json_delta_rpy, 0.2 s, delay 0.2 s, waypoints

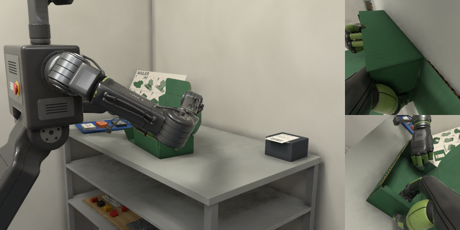R 463 -89 40, 5 4 -100, 6 100 5, 16, tips 15 31 124, 24 62 125, 7 63 124, -10 43 53, -22 42 51. L 514 123 26, 82 2 -58, 4 100 9, 0, tips 13 -39 123, 20 -52 124, 5 -50 124, -10 -42 56, -22 -42 51. Base. Camera -295 -1203 442, 55 81 -20, 83 -56 0

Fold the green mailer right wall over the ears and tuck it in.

{"right": {"position": {"x": -2.2, "y": -2.8, "z": -18.4}, "rotation": {"roll": -3.0, "pitch": 2.6, "yaw": -0.1}, "grip": 0.01, "thumb": {"thumb_x": 0.2, "thumb_y": 5.2, "thumb_z": -1.2}, "index": {"index_x": -0.1, "index_y": -0.6, "index_z": -0.1}, "middle": {"middle_x": 0.0, "middle_y": 1.0, "middle_z": 0.0}, "ring": {"ring_x": -0.3, "ring_y": 0.4, "ring_z": 3.0}, "little": {"little_x": 0.6, "little_y": -0.7, "little_z": 1.0}}, "left": {"position": {"x": -1.1, "y": 1.7, "z": -11.8}, "rotation": {"roll": 0.1, "pitch": 0.8, "yaw": -0.1}, "thumb": {"thumb_x": 6.4, "thumb_y": -29.9, "thumb_z": -14.7}, "index": {"index_x": -0.5, "index_y": 12.6, "index_z": -6.5}, "middle": {"middle_x": 0.0, "middle_y": 14.4, "middle_z": -7.8}, "ring": {"ring_x": -0.4, "ring_y": 0.5, "ring_z": -0.2}, "little": {"little_x": 0.4, "little_y": 0.0, "little_z": -0.1}}, "base": {"forward": 0.1, "left": -0.4, "turn_left": 0.0}}
